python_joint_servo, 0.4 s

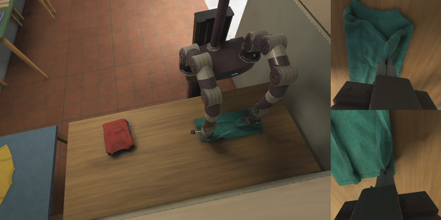R joints -5 61 39 74 0 7 -84, 410 -158 840, -1 0 -100, 100 -2 -1, 4. L joints -5 53 36 91 3 -1 91, 383 163 882, 1 0 -100, 100 -1 1, 6. Torso joints 891. Base. Camera 737 -412 2073, -44 2 -90, 20 98 -7
right.servo_j([-0.088, 1.058, 0.688, 1.289, 0.004, 0.115, -1.466])
right.gripper.move(0.004)
left.servo_j([-0.081, 0.929, 0.624, 1.591, 0.058, -0.013, 1.585])
left.gripper.move(0.006)
torso.move(0.891)
base.move(0.000, 0.000, 0.000)

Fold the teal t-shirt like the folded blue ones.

right.servo_j([-0.091, 1.066, 0.712, 1.296, -0.020, 0.066, -1.440])
right.gripper.move(0.000)
left.servo_j([-0.085, 0.994, 0.687, 1.550, -0.002, -0.096, 1.649])
left.gripper.move(0.007)
